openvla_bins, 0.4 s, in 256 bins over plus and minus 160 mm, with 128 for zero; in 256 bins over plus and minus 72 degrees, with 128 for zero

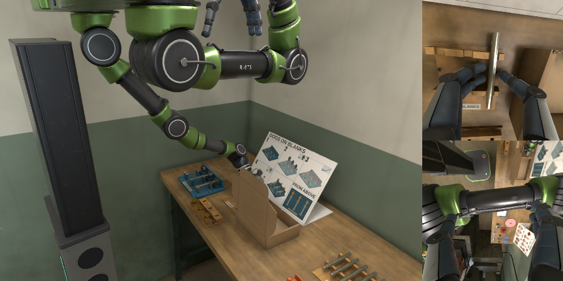R 49 -256 634, 0 92 39, 80 -24 55, 126, tips 0 -75 146, 12 74 147, -12 74 147. L 186 279 1296, 16 91 38, 48 27 -84, 23, tips 0 20 145, 12 -20 147, -12 -19 146. Base. Camera 1642, 0 -92 -39

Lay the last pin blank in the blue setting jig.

128 128 128 128 128 128 255 128 128 128 128 128 128 128 128 128 128 127 128 128 128 128 42 128 126 128 128 130 128 128 130 128 128 128 128
